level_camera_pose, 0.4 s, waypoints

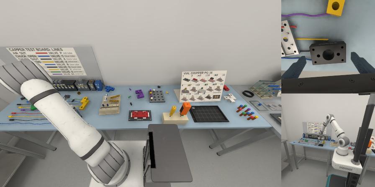R -560 678 399, 0 100 0, 99 0 12, 108. Base. Head -90 46. Camera 738, 0 72 70, 100 0 0
R360669350500600500599500512108 B500500500 E500500

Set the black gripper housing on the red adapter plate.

R360678350500600500599500511108 B501500500 E501500
